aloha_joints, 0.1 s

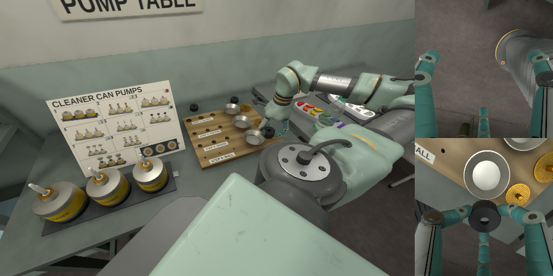R joints 82 120 -90 120 -121 100 -95, 162 -579 108, 0 0 -100, -43 -90 1, 43, tips 0 -28 146, 26 16 146, -26 15 146. L joints 97 84 -82 134 -122 124 -63, 301 382 189, 0 0 -100, 33 -95 0, 142, tips 0 82 147, 71 -41 147, -71 -41 147. Torso joints 447. Base. Head -50 48. Camera 72 -61 568, 43 -52 -74, -77 -64 0
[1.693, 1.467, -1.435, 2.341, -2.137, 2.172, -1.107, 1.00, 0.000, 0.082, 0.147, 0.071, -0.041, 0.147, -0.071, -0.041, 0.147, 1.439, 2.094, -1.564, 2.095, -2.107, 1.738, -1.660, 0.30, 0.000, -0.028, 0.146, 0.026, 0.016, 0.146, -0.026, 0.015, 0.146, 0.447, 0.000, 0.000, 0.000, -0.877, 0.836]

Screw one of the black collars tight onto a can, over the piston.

[1.695, 1.468, -1.434, 2.341, -2.136, 2.176, -1.109, 1.00, 0.000, 0.082, 0.147, 0.071, -0.041, 0.147, -0.071, -0.041, 0.147, 1.425, 1.951, -1.481, 2.189, -2.120, 1.809, -1.602, 0.20, 0.000, -0.003, 0.134, -0.005, -0.002, 0.128, 0.006, -0.005, 0.127, 0.446, 0.000, 0.000, 0.000, -0.877, 0.836]
